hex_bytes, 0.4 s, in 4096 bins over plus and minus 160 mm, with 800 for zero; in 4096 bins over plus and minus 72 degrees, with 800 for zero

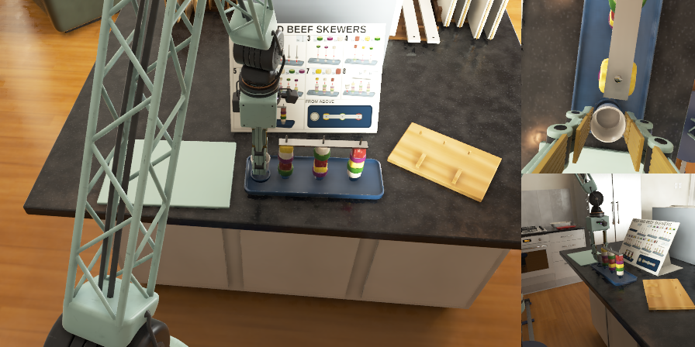R -8 943 854, 0 100 0, -5 0 -100, 48. Camera 1018, -1 76 65, 100 1 0

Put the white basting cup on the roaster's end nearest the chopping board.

7FA802926800800800C03
